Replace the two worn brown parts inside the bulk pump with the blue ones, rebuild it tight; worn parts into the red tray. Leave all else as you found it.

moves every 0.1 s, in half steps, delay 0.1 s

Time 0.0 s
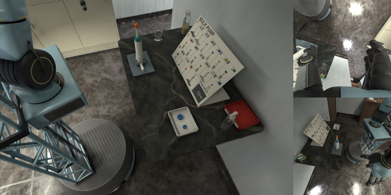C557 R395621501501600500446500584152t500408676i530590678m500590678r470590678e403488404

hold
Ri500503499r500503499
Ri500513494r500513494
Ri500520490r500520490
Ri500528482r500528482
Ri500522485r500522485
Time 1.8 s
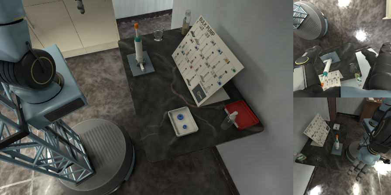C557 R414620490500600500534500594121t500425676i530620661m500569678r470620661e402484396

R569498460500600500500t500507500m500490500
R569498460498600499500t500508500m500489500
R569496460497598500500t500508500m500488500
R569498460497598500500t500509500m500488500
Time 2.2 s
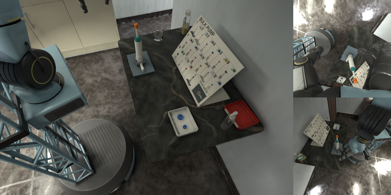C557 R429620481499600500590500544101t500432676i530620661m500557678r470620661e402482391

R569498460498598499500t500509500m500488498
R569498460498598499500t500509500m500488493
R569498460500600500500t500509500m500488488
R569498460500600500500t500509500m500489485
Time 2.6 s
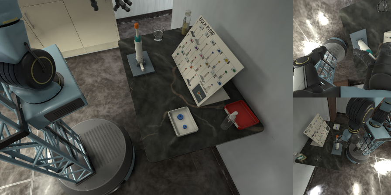C557 R444619472499600500595501469076t500442676i530620661m500541671r470620661e403481388

R569498460498598499500t500509500m500496493
R569498460498598499500t500510496m500497494
R569498460498598499500t500511491m500498497
R569498460498598499500t500511486e499502507
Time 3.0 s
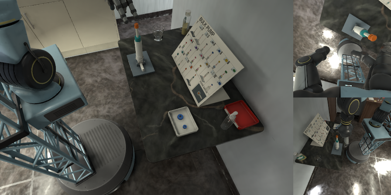C557 R459619462500600501547501412057t500453673i530620661m500534661r470620661e404481386

R569498460497600500500t500511485
R570498462499600502500t500504492
R568500464500594500500t500501496
R561502463498584499500t500500498
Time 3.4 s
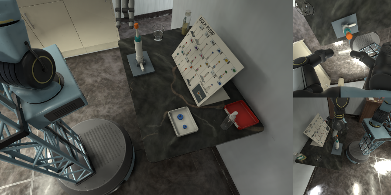C557 R474619454499600501474500404047t500463659i530620661m500533660r470620661e405482389

R544512474498562499500t500502498
R525524487498536499500t500500503m500498500
R511522494498516499500t500502502i500502498m500493498r500502498
R503510497t500499501i500504496m500499500r500504496
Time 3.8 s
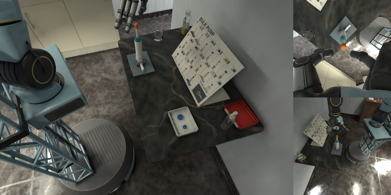C557 R481622450500600500444500417044t500463660i530620661m500531660r470620661e407484393

Rt500503497i500503497m500497499r500503497
R500500500t500501498i500503497m500504501r500503497
Rt500501499m500503501
Ri500506494r500506494
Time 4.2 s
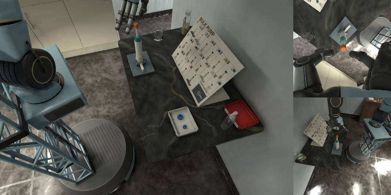C557 R481623450500600500444500417043t500465658i530617663m500532660r470617663e407484393

hold
hold
R494504495
R489512491
R492532493
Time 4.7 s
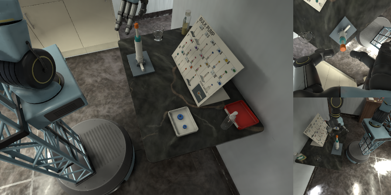C557 R480624449500600500444500417044t500465658i530619662m500532660r470619662e407484393

R498556499
R500578503
R500588500
R501586498
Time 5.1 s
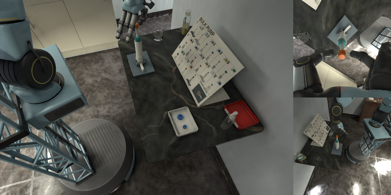C557 R479640449500600499444499417044t500465658i530619662m500532660r470619662e411488403

R500574500
R500552500
R498530499
R500512497
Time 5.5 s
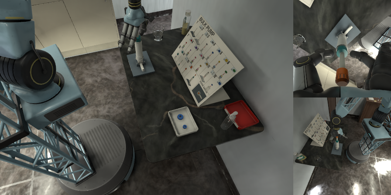C557 R479652449500600500444499417044t500465658i530619662m500532660r470619662e416493411

hold
hold
Rt500503500m500498500
R500500500t500507500m500495500
hold
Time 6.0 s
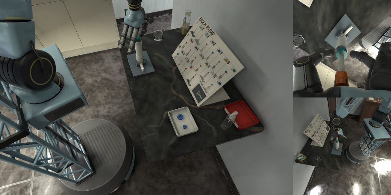C557 R479652448500600500444500417040t500467658i530619662m500531660r470619662e416493410

Rm500495500
Rt500503500m500495500
Rt500498500m500495500
Rm500495500
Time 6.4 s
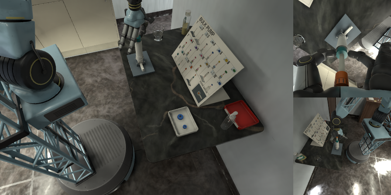C557 R479652448500600500444500417031t500470658i530619662m500524660r470619662e416493411

Rt500501499i500505495m500496498r500505495
Rt500508497i500502498m500488494r500502498
Rt500509496i500497502m500487493r500497502
Ri500495504r500495504
Rt500509497i500495504m500486494r500495504
Ri500497502m500485494r500497502
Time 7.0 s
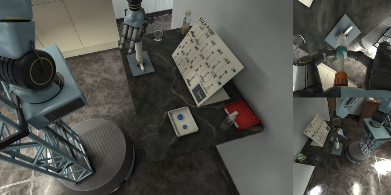C557 R479652448500600500444500417027t500473657i530611668m500523659r470611668e416493411

Rt500509497i500498501r500498501
Ri500498501m500484493r500498501
Rt500510496i500496502m500483492r500496502
Ri500494503r500494503
Ri500494503r500494503
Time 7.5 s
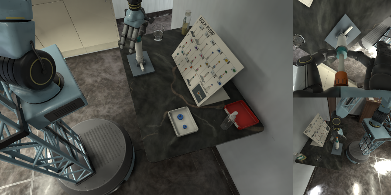C557 R479652448500600500444500417026t500473657i530606671m500523660r470606671e416493411

Ri500494503m500482491r500494503
R500500500500494500500t500511495i500494503r500494503
R500500500500458500500i500494503m500481491r500494503
R497498500501422498500i500495502r500495502
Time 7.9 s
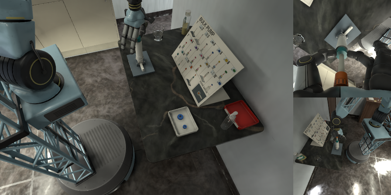C557 R479652448500600500456500410026t500473657i530598675m500522659r470598675e417493410

R498498499501404498500t500512494i500496502m500479489r500496502
R497500497500400500500t500515493m500476487
R497500497500400500500
R498498496500400500500
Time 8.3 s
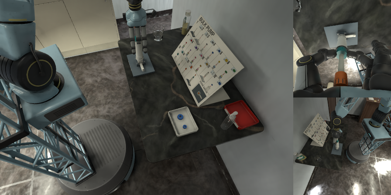C557 R480652449500600500528500404026t500473657i530595676m500522659r470595676e423492404

R498500496500400500500
R498500496500402500500
R498500493500402500500
R498500493502402501500
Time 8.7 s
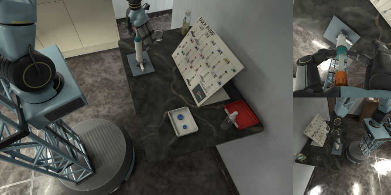C557 R480652450500600499586499449026t500473657i530595677m500522659r470595677e429491399

R499500492502402501500
R499500492500402500500
R499500492500400500500
R502500491502400501500e536502468
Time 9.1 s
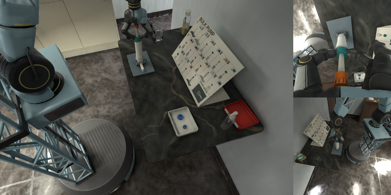C557 R479652450501600500598499522026t500473657i530595677m500522659r470595677e434491394

R502500491502402501500e537502466
R504500490500402500500
R505500491499402502500
R505500491499402502500
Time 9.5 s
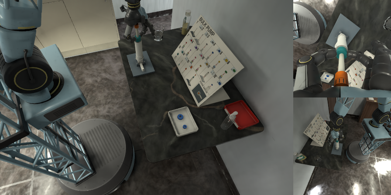C557 R478652450501600500556500583026t500473657i530595677m500522660r470595677e441492389

R505500491500402503500
R505502491500402503500
R507502492499402502500
R507502492500402500500
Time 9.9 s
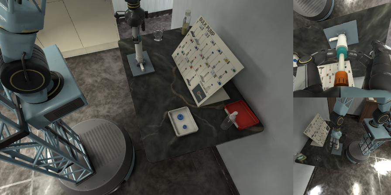C557 R478652450500600500484500599026t500474657i530595677m500523660r470595677e447493383

R505502494499402502500
R507502495499402502500e543516466
R507502495499402502500
R505502494499402502500
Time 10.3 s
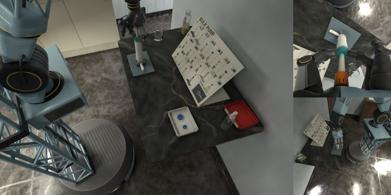C557 R478652449500600500421500561026t500474657i530595677m500523660r470595677e455496376

R504502495499402502500
R504502495499402502500
R504502495500402500500
R503502497500402500500
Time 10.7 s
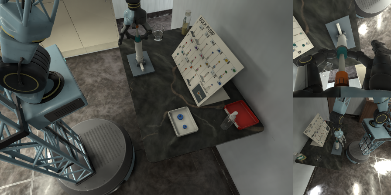C557 R479651449500600500400500491026t500474657i530595677m500523660r470595677e463500370

R501502496499402502500
R501502496499404502500
R500504494500406500500
R500504494500406500500e550536464
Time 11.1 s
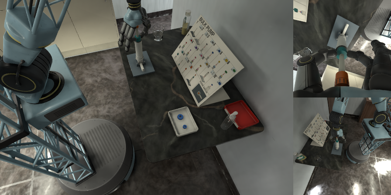C557 R479651449500600500432500426026t500473657i530595677m500522660r470595677e472506363

R500504494499406502500
R500504494500414503500t500511495m500483492
R498504493500450500500t500503499m500495498
R497504492500484500500t500500501m500500501
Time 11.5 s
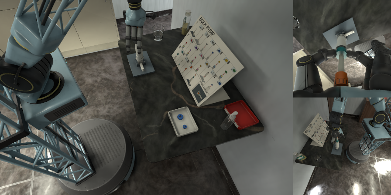C557 R479651449500600500484500401026t500472657i530595677m500521660r470595677e481513357

Rt500501500m500501500
Rt500501500m500502500
Rt500501500
Rt500498499m500504500
Rt500495500i500511494m500508500r500511494
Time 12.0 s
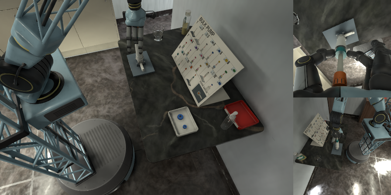C557 R479651449500600500485501401030t500469658i530595677m500523660r470595677e481513356

Ri500517491m500507500r500517491
Rt500496500i500519489r500519489
Rt500498500i500516489r500516489
Ri500512490r500512490
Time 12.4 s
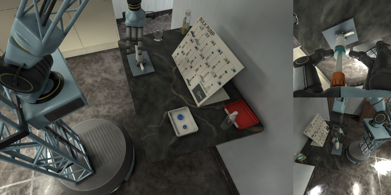C557 R479652448500600500485500401042t500465657i530612667m500530660r470612667e481513356

Rt500501500i500510492r500510492
Rt500502500i500507494r500507494
Rt500503500
R502500501500510500500
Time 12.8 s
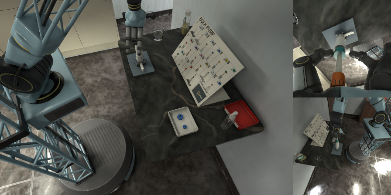C557 R479652448500600500485500401042t500465657i530623658m500530660r470623658e481513356

R502500501500544500500i500501499r500501499
R502498501500578500500t500502501
R500498503500592500500
R500498503498592499500
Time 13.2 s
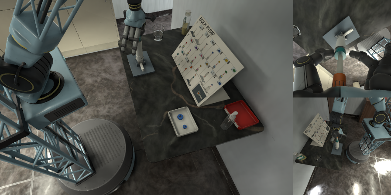C557 R479652449500600500446500416040t500467658i530624657m500530660r470624657e475507361

R500500503498594499500
R499500504501596498500
R500498503501598498500
R500498500500598500500
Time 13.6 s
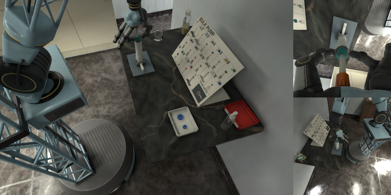C557 R479652449500600500401500483040t500468658i530624657m500530660r470624657e465500369

R499500502500596500500
R499500502500596500500
R500498500498596499500
R502498501498596499500
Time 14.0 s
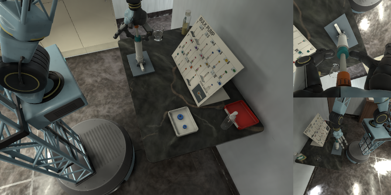C557 R479652450500600500411500547040t500468658i530624657m500530660r470624657e456496376

R502500501500598500500
R500500500500598500500
R500498500500596500500
R500498500500596500500
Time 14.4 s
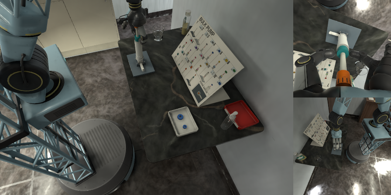C557 R479652450500600500467500595040t500468658i530624657m500530660r470624657e448494382

R501500498500596500500
R500500500500596500500
R500500500500596500500
R500500500498598499500
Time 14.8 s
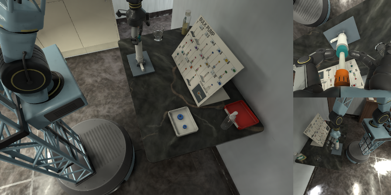C557 R480652450499600500541500591040t500468658i530624657m500530660r470624657e442492388

R501500498498598499500
R500498500500596500500e477496517
R498498499500596500500
R500500497500596500500
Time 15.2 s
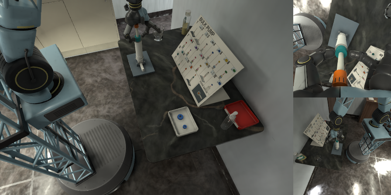C557 R480652449499600500592501539040t500468658i530624657m500530660r470624657e436491393

R498502499500596500500
R500500500500598500500
R500500500498598499500
R498500499498596499500t500499499
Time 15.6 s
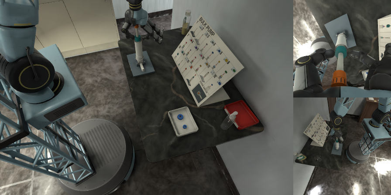C557 R480652449499600500594501465040t500468658i530624657m500530660r470624657e430491398

R498500499500596500500
R498500499500596500500
R497500500500596500500
R497500500500598500500
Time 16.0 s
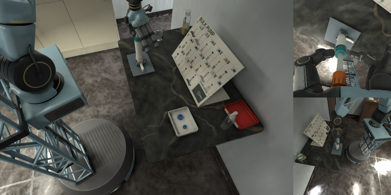C557 R479652449500600500545500411040t500467658i530624657m500530660r470624657e424491403

R498500499500598500500
R500500500499596502500
R499500502499596502500
R499500502500584500500
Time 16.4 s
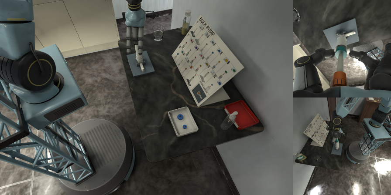C557 R479652448500600500471500404040t500467657i530624657m500530660r470624657e418493409

R498500499498546499500
hold
R502500501500500500500
Rt500503500m500498500
